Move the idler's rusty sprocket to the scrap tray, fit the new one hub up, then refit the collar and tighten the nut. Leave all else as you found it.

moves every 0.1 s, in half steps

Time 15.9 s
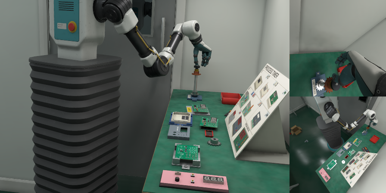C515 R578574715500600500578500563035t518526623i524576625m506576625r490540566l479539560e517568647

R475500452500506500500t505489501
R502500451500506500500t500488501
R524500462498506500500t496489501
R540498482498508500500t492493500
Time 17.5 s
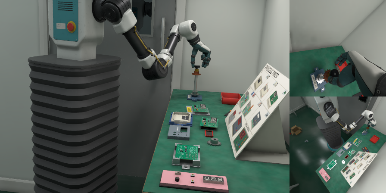C515 R579574707500600501587500550052t524509625i524576625m506576625r490540566l479539560e517571643

R547498498t490498500
R541498521500506500500t490505499
R525496538498506498500t494511500
R501496543500506498500t499513500
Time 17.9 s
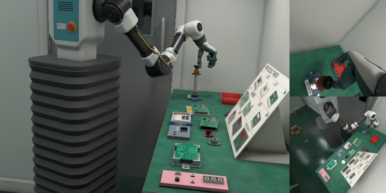C515 R586575710500600500589500546052t506509624i524576625m506576625r490540566l479539560e520567645

R475496540500506498500t505512500
R459496522500508500500t509508500
R447498501500508500500t510502501
R451500478500508500500t510494502
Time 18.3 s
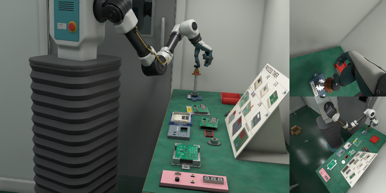C515 R580574714500600501590499543032t515529622i524576625m506576625r490540566l479539560e515568652

R466502458500506500500t506489502
R488502451500506502500t501485502
R514500454498506500500t496486501
R535498468498508500500t491490500
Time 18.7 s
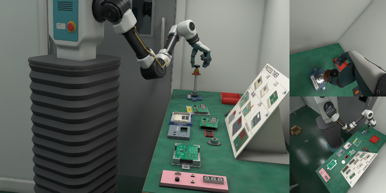C515 R579574706500600500592500539051t524510625i524576625m506576625r490540566l479539560e515571645

R547498491t490497500
R544498515500506500500t490504500
R530496535500506500500t494510500
R503496544500508500500t500510500
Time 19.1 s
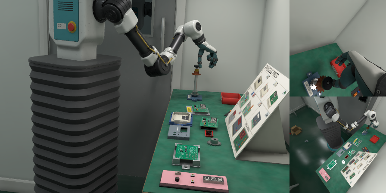C515 R587574709499600500594501535049t508512624i524576625m506576625r490540566l479539560e519568647

R479496541500506498500t503508500
R458498524500506498500t506503500
R449496502500506500500t505499501
R446498477500508500500t504495501
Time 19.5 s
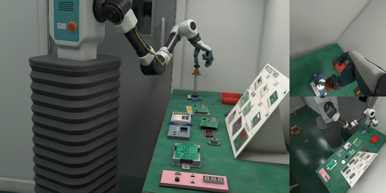C515 R580574713500600500595500531039t517522624i524576625m506576625r490540566l479539560e514568654

R448496457500508500500t500492501
R459498453t497493500
R475496470t496496500
R490498490t498501500
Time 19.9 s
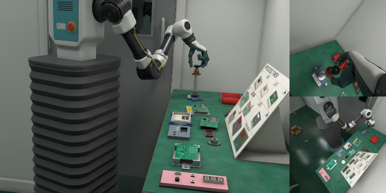C515 R574574706500600500596500528047t516514624i524576625m506576625r490540566l479539560e510573649

hold
hold
hold
hold
R496496499
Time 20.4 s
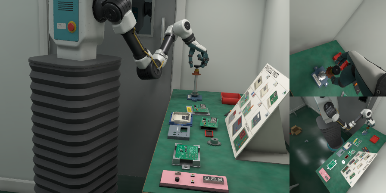C515 R574574706500600500596500528044t515517624i524576625m506576625r490540566l479539560e510572649

hold
hold
hold
R496496501500490500500t500512500i500488500m500489500
R496496499500476500500
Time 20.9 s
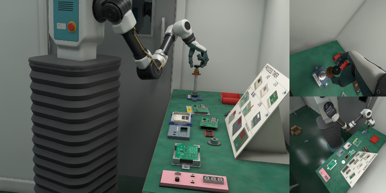C515 R574574707500600500595500532034t515522625i524571626m506571625r490540566l479539560e510573649

R498496500500444500500t500512500i500488500m500488500
R498496498500412500500t500510500m500496500
R498498498500390500500t500506498i499498499m500498499r500500499l500500499
R496498497500384500500t501514495i499495498m500495497r500500497l500500497
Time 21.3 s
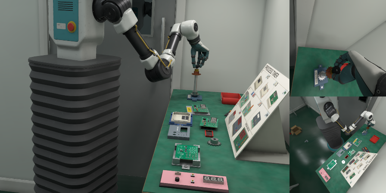C515 R574574707500600499570500571025t515526625i524565626m506567626r490540566l479539560e520571635

R496494497502410500500t501521492i498490496m500490495
R496488499502452500500r500500497
R498482502i498489497m500489496r500500497l501501498
R498474502r500500497l501501498
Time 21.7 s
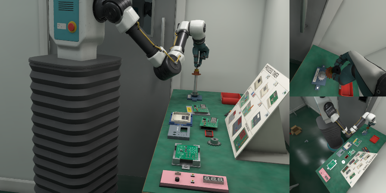C515 R574573706500600500537500593023t516528624i524565625m506567625r490540563l479540557e529565626

R498466502r500500497l501501498
R496462499r500500497l500500498
R475466491505502495500
R441478480511504488500r500501497l500500498
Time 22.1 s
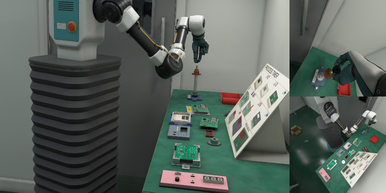C515 R572567706502600502538498593023t516528624i524565625m506567625r490540559l479540554e531563626

R414504464518510481500
R403530454525512477500
R416558444527516477500t500520494r499501499l500501498
R435578440524516481500
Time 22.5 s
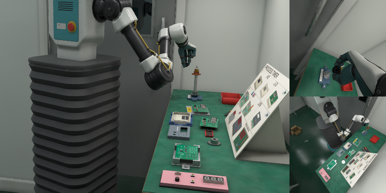C515 R556574697517597516544478587023t516528624i524565625m506567625r490541557l478541552e520572605

R462592437512520492500
R488600440496520507500r500501499
R511602447483520521500
R527602457476516528500
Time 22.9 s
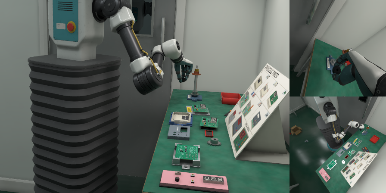C515 R554590687516598514554479582023t515528624i523565625m506567625r490542556l478541551e509573588

R532602466478514528500
R532602476481512525500
R519586488487508516500
R507564495
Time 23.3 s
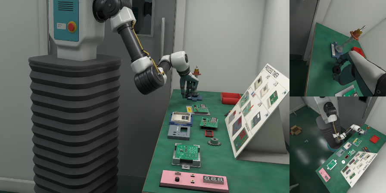C515 R559611681500600500562500578023t515528624i523565625m506567625r490542556l478541551e510573589

R500538500
R498524500
R498514502
hold
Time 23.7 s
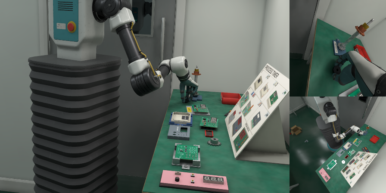C515 R559616681500600500562500578023t515528624i523565625m506567625r490542556l478541551e506575591

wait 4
R500498502
hold
hold
R500496502
hold
hold
Rt500514496i499493498m500492497r500501500
R498494502t500504499i500498499m500498499r500501500
